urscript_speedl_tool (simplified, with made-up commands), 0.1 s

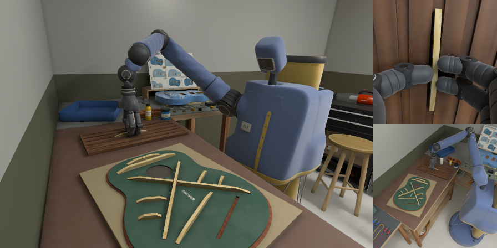R -238 359 880, 3 100 -5, 57 -6 -82, 3, tips 0 -13 158, 15 12 159, -15 12 160. Base. Camera 377, 1 33 94, 100 -3 0

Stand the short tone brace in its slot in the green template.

speedl(in_tool([0.000, 0.000, 0.000, 0.00, 0.00, 0.00]), a=5)
rq_move(255)
set_thumb([0.000, 0.000, 0.000])
set_index([0.000, 0.000, 0.000])
set_middle([0.000, 0.000, 0.000])
set_base([0.000, 0.000, 0.00])
